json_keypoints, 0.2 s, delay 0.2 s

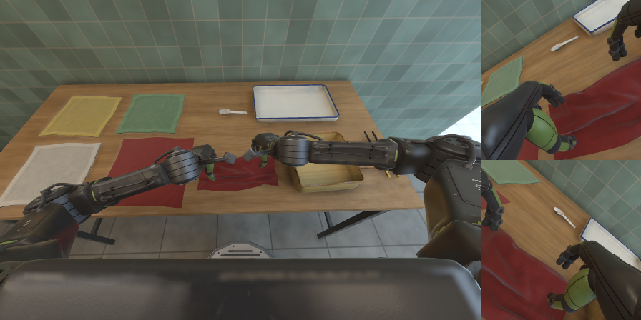R 439 -65 69, 5 12 -99, 97 21 7, 52, tips 15 13 124, 24 80 125, 7 80 125, -10 40 66, -22 39 60. L 396 95 64, 2 -14 -99, -99 -12 0, 60, tips 15 -9 125, 24 -84 125, 6 -85 126, -10 -40 66, -22 -39 60. Base. Head 0 57. Camera 93 0 586, 54 0 -84, 0 -100 0
{"right": {"points": [432.7, -79.3, 188.5, 403.5, -73.0, 66.8, 473.8, -57.7, 72.1], "thumb": [14.6, 13.2, 124.4], "index": [23.7, 80.3, 125.3], "middle": [6.6, 80.1, 125.5], "ring": [-9.8, 40.0, 66.3], "little": [-21.7, 39.1, 59.8]}, "left": {"points": [393.3, 111.8, 183.1, 355.7, 89.9, 64.3, 435.5, 99.4, 64.5], "thumb": [14.9, -9.1, 124.5], "index": [23.7, -84.4, 125.3], "middle": [6.2, -84.6, 125.6], "ring": [-10.0, -40.1, 66.0], "little": [-21.7, -39.0, 59.6]}, "base": [0.0, 0.0, 0.000], "head": [-0.002, 0.999]}

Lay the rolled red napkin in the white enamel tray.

{"right": {"points": [452.6, -76.6, 181.3, 415.8, -67.8, 61.9, 486.1, -52.6, 63.0], "thumb": [14.9, 12.7, 124.5], "index": [23.8, 80.0, 125.3], "middle": [6.6, 79.7, 124.9], "ring": [-10.5, 40.0, 66.3], "little": [-21.6, 39.4, 59.1]}, "left": {"points": [424.2, 109.9, 177.2, 386.9, 85.7, 58.7, 466.7, 95.3, 58.9], "thumb": [15.1, -9.6, 124.5], "index": [23.7, -84.5, 125.2], "middle": [6.2, -84.8, 125.6], "ring": [-10.3, -40.2, 65.8], "little": [-21.4, -39.4, 59.4]}, "base": [-0.1, 0.0, 0.000]}
